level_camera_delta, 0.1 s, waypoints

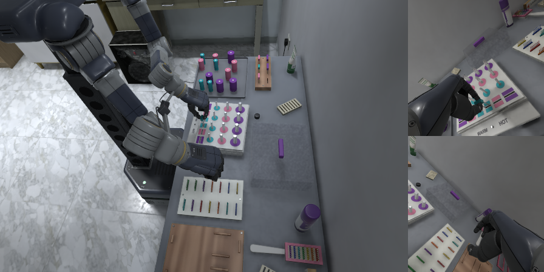R -61 612 305, 0 100 0, 100 0 6, 17, tips 15 24 124, 15 69 126, 6 44 74, -10 40 66, -21 39 60. L -104 778 626, 4 100 -1, -99 4 15, 0, tips 15 -36 124, 16 -55 125, 6 -45 63, -10 -43 56, -22 -42 51. Base. Camera 881, -10 82 56, 99 12 0

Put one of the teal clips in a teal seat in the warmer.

R499501500501501500499t500500500i500500500m500500500r500500500l500500500 L500508500500500500501t501490497i501509497m500500501r500501500l500500500 B500499500
